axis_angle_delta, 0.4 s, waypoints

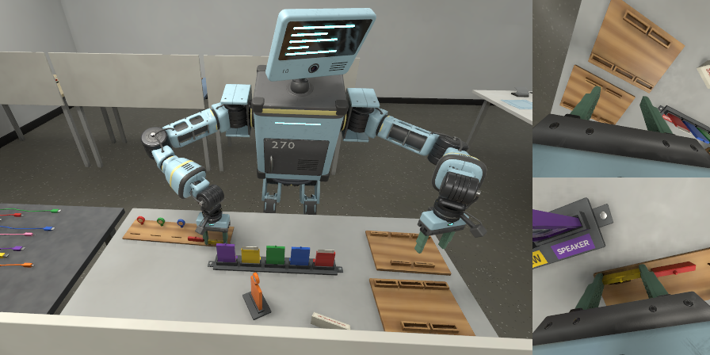R 411 -288 21, 0 0 -100, -4 -100 0, 61. L 542 394 195, 0 0 -100, 29 -96 0, 70. Base. Camera 1160 -49 816, -83 -6 -55, -7 100 1

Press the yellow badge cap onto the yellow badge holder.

right position: 0.3 0.6 3.1; rotation: 0.09 0.10 0.99 0.1; gripper: 5.2
left position: 0.0 0.0 0.0; rotation: -0.29 0.85 0.44 0.1
base: 0.0 0.0 0.0
